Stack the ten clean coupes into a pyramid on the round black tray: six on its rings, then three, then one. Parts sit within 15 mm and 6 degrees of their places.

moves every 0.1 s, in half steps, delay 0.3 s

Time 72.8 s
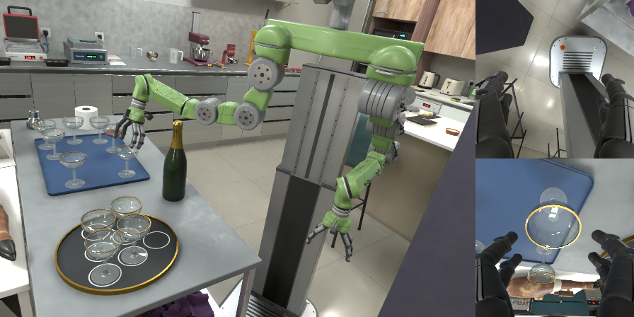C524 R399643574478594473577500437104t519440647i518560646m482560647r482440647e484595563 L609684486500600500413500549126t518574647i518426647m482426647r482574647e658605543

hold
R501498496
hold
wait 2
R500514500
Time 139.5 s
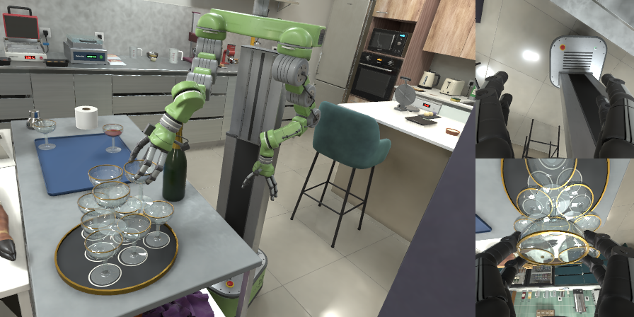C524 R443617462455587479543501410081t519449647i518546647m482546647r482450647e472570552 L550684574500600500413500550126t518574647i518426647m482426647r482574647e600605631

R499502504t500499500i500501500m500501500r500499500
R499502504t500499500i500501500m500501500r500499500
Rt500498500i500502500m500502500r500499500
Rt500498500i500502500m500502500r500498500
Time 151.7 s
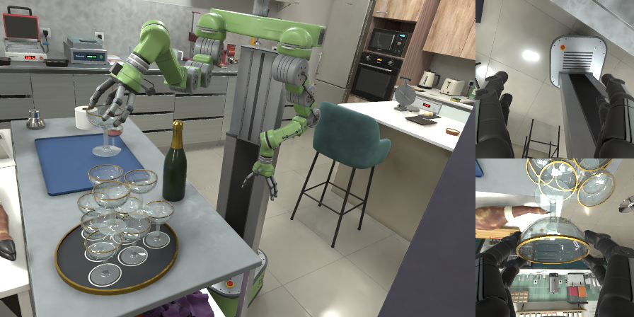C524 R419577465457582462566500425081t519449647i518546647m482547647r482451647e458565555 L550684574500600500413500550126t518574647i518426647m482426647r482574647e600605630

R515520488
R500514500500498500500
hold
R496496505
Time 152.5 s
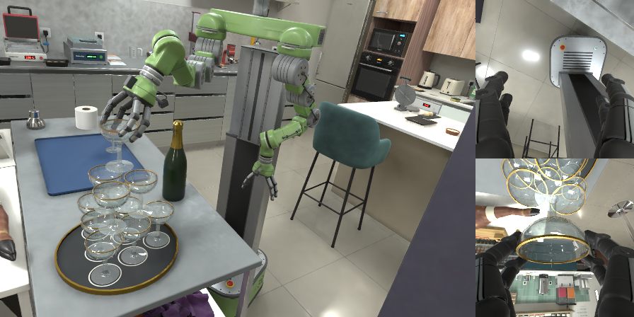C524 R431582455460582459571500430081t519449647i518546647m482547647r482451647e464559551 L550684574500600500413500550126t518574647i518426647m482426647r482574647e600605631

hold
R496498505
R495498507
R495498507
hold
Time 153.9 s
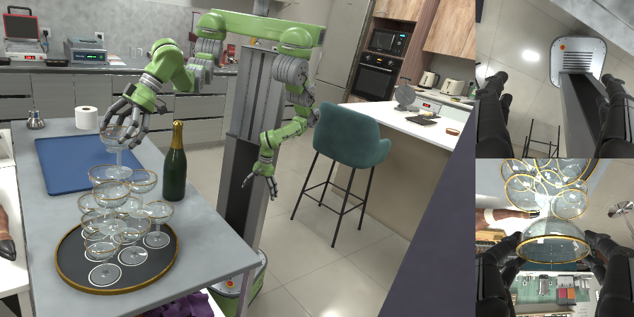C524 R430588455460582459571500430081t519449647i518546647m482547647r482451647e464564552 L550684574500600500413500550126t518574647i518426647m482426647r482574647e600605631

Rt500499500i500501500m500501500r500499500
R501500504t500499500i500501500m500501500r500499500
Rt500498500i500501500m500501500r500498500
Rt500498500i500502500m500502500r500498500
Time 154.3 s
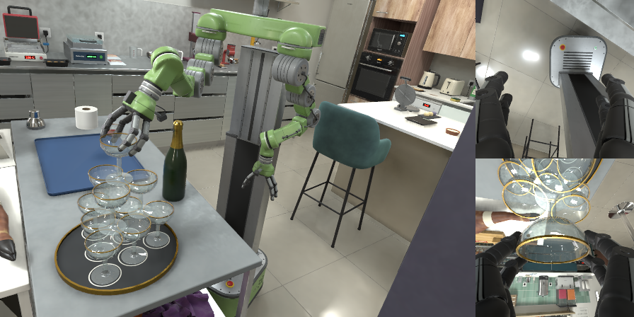C524 R430592455460582459571500430083t519448647i518548647m482548647r482450647e464568553 L550684574500600500413500550126t518574647i518426647m482426647r482574647e600605631

R499498502t500495500i500507500m500507500r500495500
R499490504t500492500i500512500m500511500r500491500
R499476504t500494500i500510500r500493500
R499454504
R498436506
R491422512500502500500
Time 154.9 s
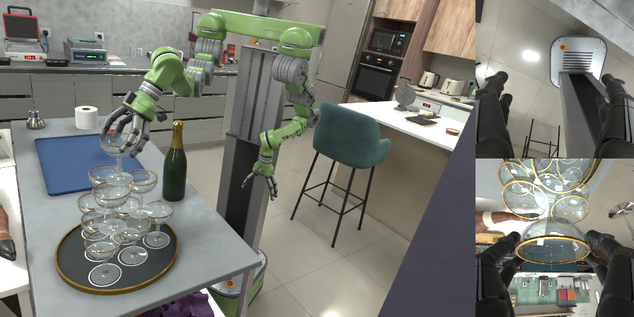C524 R430592455460582459571500430096t519442647i518555647m482555647r482444647e464567553 L550684574500600500413500550126t518574647i518426647m482426647r482574647e600605631

R481418523500504500500
R461428537500508500500
R442452554502512501500
R428478565500514500500
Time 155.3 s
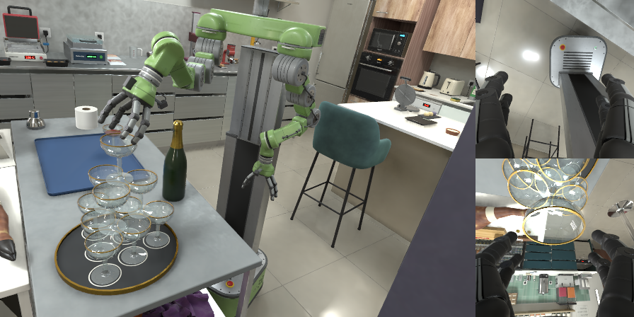C524 R430581456459582459571500429105t519439647i518560647m482560647r482440647e463560552 L550684574500600500413500550126t518574647i518426647m482426647r482574647e600605631

R423498572500516500500
R420514573500516500500
R424522570502516501500
R436532560503514499500
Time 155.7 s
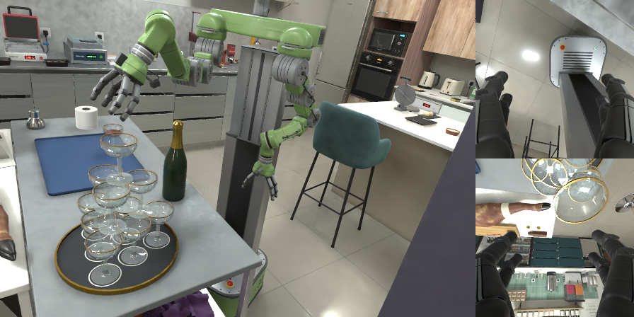C524 R419570465456582462566500425105t519439647i518560647m482560647r482440647e458559554 L550684574500600500413500550126t518574647i518426647m482426647r482574647e600605631

R451536546502512501500
R473534528
R489524513
R499512504500502500500
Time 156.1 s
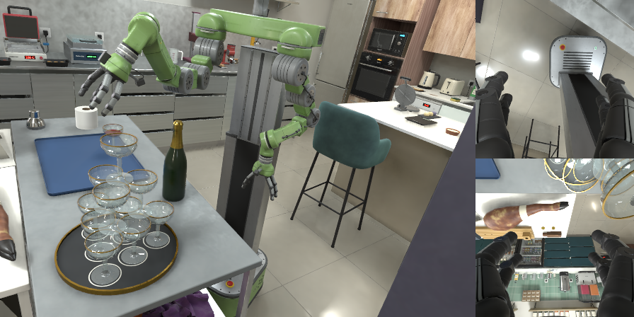C524 R404574478453582467558500418105t519439647i518560647m482560647r482440647e451568559 L550684574500600500413500550126t518574647i518426647m482426647r482574647e600605631

hold
hold
hold
hold
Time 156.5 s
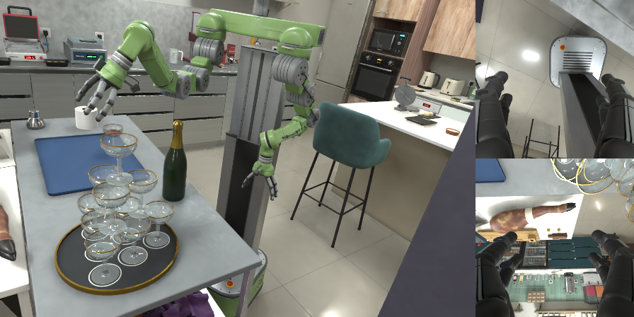C524 R400579482452582468555500416105t519439647i518560647m482560647r482440647e450573561 L550684574500600500413500550126t518574647i518426647m482426647r482574647e600605631

hold
R501498503
R504500501
hold
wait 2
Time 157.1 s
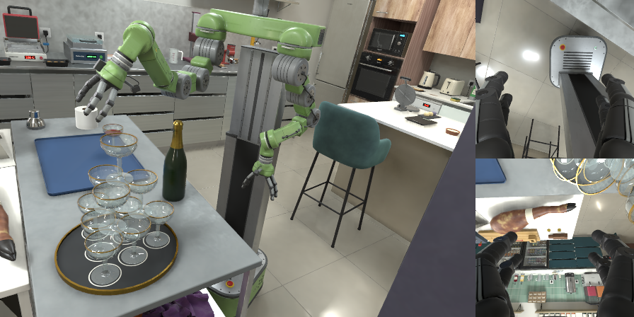C524 R400579482452582469555500416105t519439647i518560647m482560647r482440647e450573561 L550684574500600500413500550126t518574647i518426647m482426647r482574647e600605631

hold
hold
hold
hold
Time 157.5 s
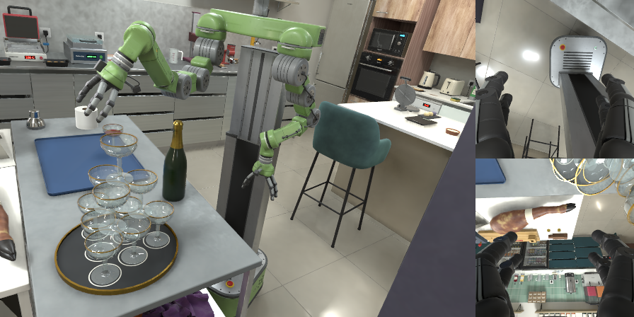C524 R401580481452582469555500416105t519439647i518560647m482560647r482440647e450573561 L550684574500600500413500550126t518574647i518426647m482426647r482574647e600605631

hold
hold
hold
hold
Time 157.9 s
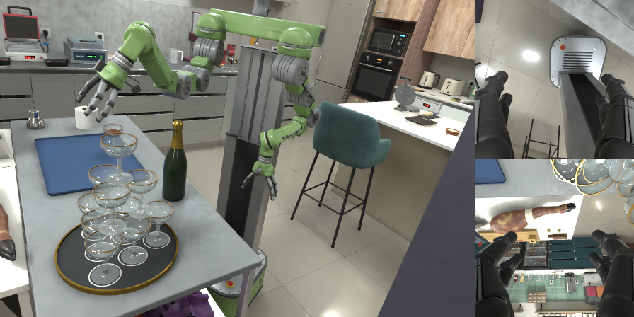C524 R401580482452582469555500416105t519439647i518560647m482560647r482440647e450573561 L550684574500600500413500550126t518574647i518426647m482426647r482574647e600605631

done
